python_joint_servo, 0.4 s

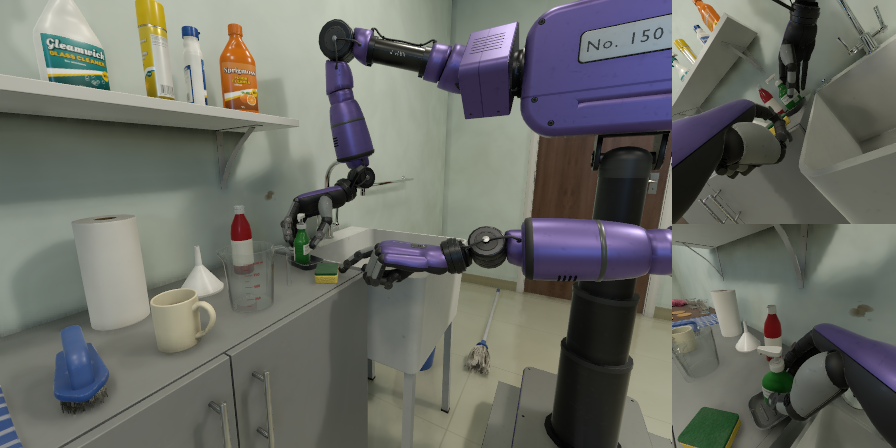R joints -44 122 -47 124 -39 -71 -139, 421 -827 943, 59 16 -79, 44 -88 16, 43, tips 27 46 217, 37 116 220, 8 114 219, -22 110 213, -48 113 191. L joints 36 -16 -88 67 -2 -18 39, 436 -556 822, 16 -53 -83, -24 80 -56, 0, tips 57 -136 166, 50 -192 212, 9 -70 112, -17 -66 103, -38 -65 95. Torso joints 607. Camera 1169 -153 1193, -80 -57 -19, -58 82 -2
right.servo_j([-0.765, 2.127, -0.821, 2.172, -0.684, -1.242, -2.426])
right.gripper.move(0.043)
right.move_thumb(0.027, 0.046, 0.217)
right.move_index(0.037, 0.116, 0.220)
right.move_middle(0.008, 0.114, 0.219)
right.move_ring(-0.022, 0.110, 0.213)
right.move_little(-0.048, 0.113, 0.191)
left.servo_j([0.629, -0.277, -1.539, 1.165, -0.039, -0.311, 0.682])
left.gripper.move(0.000)
left.move_thumb(0.057, -0.136, 0.166)
left.move_index(0.050, -0.192, 0.212)
left.move_middle(0.009, -0.070, 0.112)
left.move_ring(-0.017, -0.066, 0.103)
left.move_little(-0.038, -0.065, 0.095)
torso.move(0.607)

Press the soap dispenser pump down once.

right.servo_j([-0.766, 2.128, -0.822, 2.172, -0.693, -1.241, -2.426])
right.gripper.move(0.028)
right.move_thumb(0.027, 0.061, 0.214)
right.move_index(0.036, 0.109, 0.218)
right.move_middle(0.008, 0.106, 0.216)
right.move_little(-0.048, 0.114, 0.191)
left.servo_j([0.623, -0.275, -1.533, 1.166, -0.048, -0.307, 0.680])
left.move_index(0.050, -0.191, 0.213)
